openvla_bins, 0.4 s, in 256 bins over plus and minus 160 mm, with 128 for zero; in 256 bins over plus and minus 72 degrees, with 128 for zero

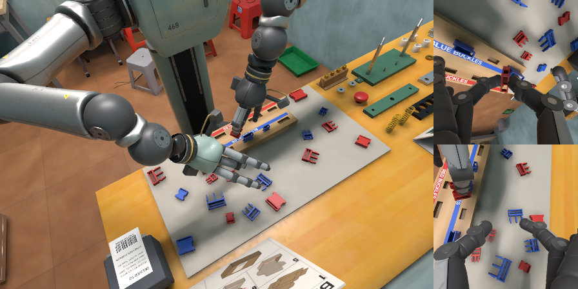R 42 28 585, 68 12 72, 61 44 -65, 38, tips 0 -28 145, 23 96 134, 0 27 147, -23 96 134. L 60 -46 657, -23 75 62, -44 49 -76, 4, tips 0 10 144, 23 -85 142, 0 -11 146, -23 -83 143. Base. Camera 646, -12 -58 -80

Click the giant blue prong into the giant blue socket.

101 181 141 78 82 107 122 128 122 127 128 130 126 128 133 128 128 129 128 68 126 153 140 96 68 0 128 128 128 128 128 128 128 128 128 128 130 129 128 128 128
